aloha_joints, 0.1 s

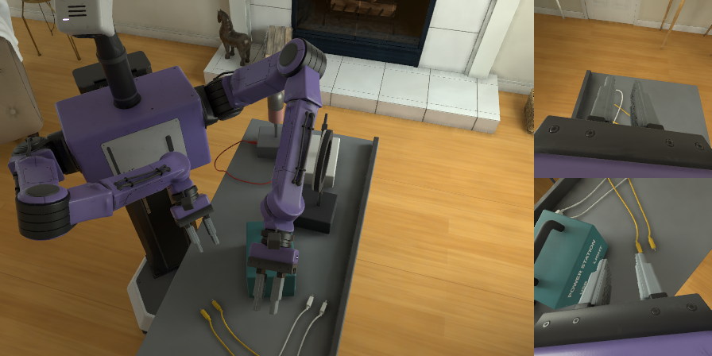R joints 113 3 72 129 29 103 94, 356 52 180, 67 5 -74, 7 -100 0, 36. L joints 140 31 32 105 75 2 47, 632 86 302, 66 -55 -51, -68 -73 -10, 24. Torso joints 743. Base. Camera 985 -70 1140, -59 29 -75, 46 89 -2
[2.441, 0.538, 0.564, 1.834, 1.303, 0.044, 0.823, 0.26, 1.973, 0.051, 1.251, 2.247, 0.514, 1.798, 1.648, 0.38, 0.743, 0.000, 0.000, 0.000]

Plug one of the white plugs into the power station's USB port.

[2.524, 0.410, 0.286, 1.778, 1.094, -0.329, 1.239, 0.26, 1.973, 0.051, 1.251, 2.247, 0.514, 1.798, 1.648, 0.38, 0.743, 0.000, 0.000, 0.000]
